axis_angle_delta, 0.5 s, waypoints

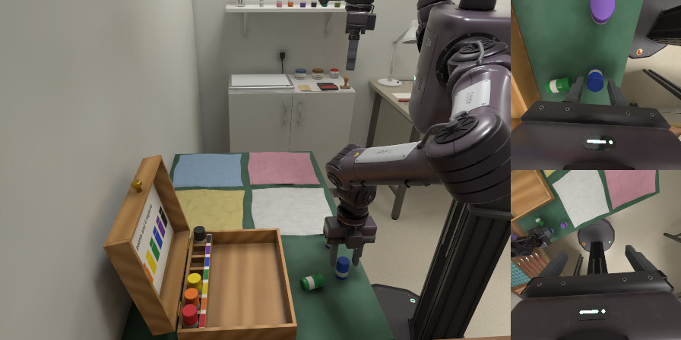R 308 -19 467, 0 0 -100, 0 -100 0, 110. L 261 289 54, 0 0 -100, -95 -31 0, 45. Base. Camera 312 969 681, 22 -84 -50, -97 -25 1

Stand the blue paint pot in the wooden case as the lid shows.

right position: 0.0 0.0 0.0
left position: 0.1 0.0 -1.3; rotation: -0.17 -0.95 -0.28 0.2
base: 0.0 0.0 0.0
